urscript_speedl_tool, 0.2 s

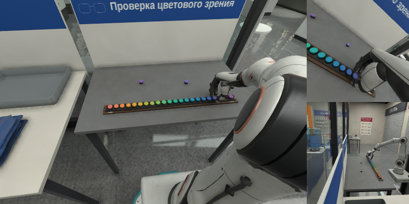R 344 522 526, 0 100 4, -8 -4 100, 30, tips 21 40 177, 34 91 178, 9 91 178, -14 59 82, -31 59 74. Base. Camera 564, 0 73 68, 100 0 0

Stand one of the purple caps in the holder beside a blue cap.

speedl(in_tool([0.054, 0.079, -0.095, 0.00, 0.00, 0.00]), a=5)
rq_move(192)
set_thumb([0.000, 0.000, 0.000])
set_index([0.000, 0.000, 0.000])
set_middle([0.000, 0.000, 0.000])
set_ring([0.001, 0.006, 0.012])
set_little([0.003, -0.009, 0.018])
set_base([0.000, 0.000, 0.00])
